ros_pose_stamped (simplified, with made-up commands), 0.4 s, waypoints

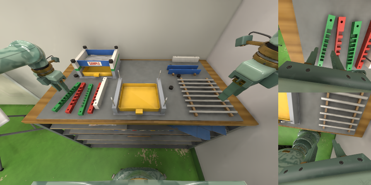R 374 -300 218, 0 0 -100, 35 -94 0, 50. L 523 419 73, -1 0 -100, -23 -97 0, 42. Base. Head 0 50. Camera 183 0 456, 64 0 -77, 0 -100 0
right_pose: {position: {x: 0.3744, y: -0.3000, z: 0.2177}, orientation: {x: -0.984, y: -0.179, z: -0.002, w: 0.000}}
right_gripper: {position: 0.0496}
left_pose: {position: {x: 0.5234, y: 0.4194, z: 0.0733}, orientation: {x: -0.993, y: 0.115, z: 0.005, w: 0.002}}
left_gripper: {position: 0.0420}
base: {forward: 0.0000, left: 0.0000, turn_left: 0.000}
head: {pan: -0.001, tilt: 0.874}

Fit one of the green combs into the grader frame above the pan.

right_pose: {position: {x: 0.3744, y: -0.3003, z: 0.2176}, orientation: {x: -0.984, y: -0.179, z: -0.002, w: 0.000}}
left_pose: {position: {x: 0.5241, y: 0.4209, z: 0.0274}, orientation: {x: -0.994, y: 0.110, z: -0.002, w: 0.002}}
base: {forward: 0.0000, left: 0.0001, turn_left: 0.000}
